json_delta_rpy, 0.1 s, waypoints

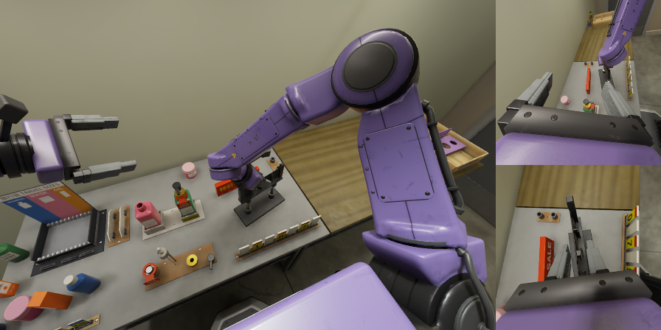R 460 -216 1023, 14 -60 -79, -97 -24 1, 32. L 485 106 1280, 33 -84 -44, -90 -14 -41, 94. Base. Camera 122 -29 1555, 60 -24 -76, -37 -93 0

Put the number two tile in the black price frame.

{"right": {"position": {"x": 0.3, "y": 0.1, "z": 8.8}, "rotation": {"roll": 0.2, "pitch": -0.2, "yaw": 0.2}}, "left": {"position": {"x": 0.3, "y": 0.3, "z": -0.1}}, "base": {"forward": -0.6, "left": 0.0, "turn_left": 0.0}}
